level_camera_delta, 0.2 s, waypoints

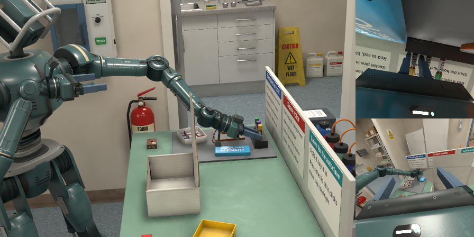R -283 445 1471, 90 7 43, 43 2 -90, 110. L 255 762 1699, 92 39 -7, 8 -2 100, 21. Base. Camera 1716, -2 37 93, 100 7 0

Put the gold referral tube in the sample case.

L500500500500500500494 B500500500
